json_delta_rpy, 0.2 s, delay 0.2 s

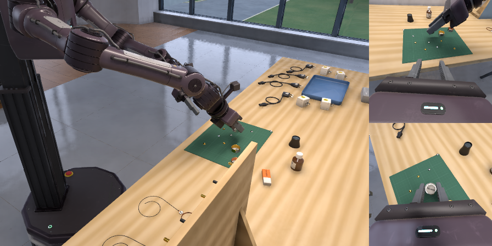R 718 -331 54, 60 32 -73, 48 -88 0, 29. L 613 -198 52, 52 -69 -50, -80 -60 0, 45. Camera 451 -1196 602, 8 85 -52, 100 -9 1

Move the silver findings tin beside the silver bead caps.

{"right": {"position": {"x": -21.0, "y": 24.8, "z": -8.5}, "rotation": {"roll": 0.0, "pitch": 0.1, "yaw": 3.7}, "grip": 0.24}}
